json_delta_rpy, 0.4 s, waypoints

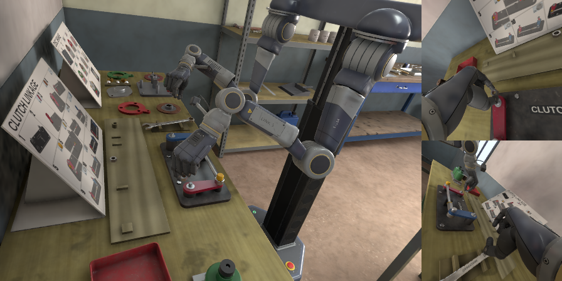R 470 -203 129, 28 38 -88, 52 71 47, 16, tips 17 25 106, 17 69 108, 7 43 74, -10 40 66, -21 39 60. L 542 172 72, 0 0 -100, -93 -38 0, 6, tips 15 -33 124, 15 -62 125, 7 -45 63, -10 -43 56, -22 -42 51. Base. Camera 741 694 527, -38 -77 -51, -92 36 15

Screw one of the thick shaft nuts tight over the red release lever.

{"right": {"position": {"x": 0.2, "y": -0.5, "z": 0.1}, "rotation": {"roll": -0.1, "pitch": 0.2, "yaw": -0.1}, "thumb": {"thumb_x": -0.3, "thumb_y": -0.3, "thumb_z": -0.1}, "index": {"index_x": 0.0, "index_y": -0.1, "index_z": -0.1}, "middle": {"middle_x": 0.0, "middle_y": 0.3, "middle_z": -0.4}, "ring": {"ring_x": -0.1, "ring_y": 0.6, "ring_z": -0.5}, "little": {"little_x": 0.1, "little_y": -0.2, "little_z": 0.4}}, "left": {"position": {"x": -20.2, "y": 10.0, "z": -3.6}, "rotation": {"roll": 0.3, "pitch": 0.3, "yaw": 4.9}, "grip": 0.00, "thumb": {"thumb_x": 0.9, "thumb_y": -8.3, "thumb_z": -2.7}, "index": {"index_x": 0.9, "index_y": 8.6, "index_z": -2.6}, "middle": {"middle_x": -0.1, "middle_y": 0.5, "middle_z": 0.2}, "ring": {"ring_x": -0.1, "ring_y": -0.3, "ring_z": -0.3}, "little": {"little_x": 0.5, "little_y": 0.3, "little_z": 0.1}}, "base": {"forward": 1.0, "left": 0.0, "turn_left": 0.0}}
